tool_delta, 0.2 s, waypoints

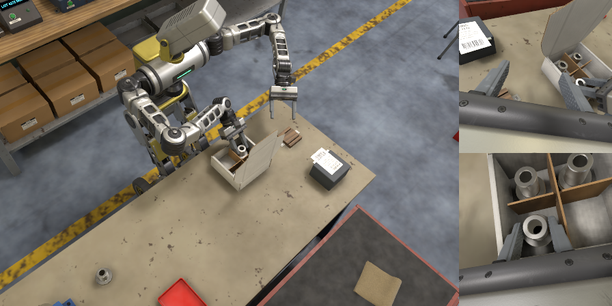R 163 1382 983, 45 76 -47, -73 1 -68, 39. L 323 1257 1066, 2 46 -89, -100 0 -2, 78. Base. Camera 1429, 7 82 57, 100 -8 0

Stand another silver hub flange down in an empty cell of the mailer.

R497500503500500500510 L500500500 B500500500
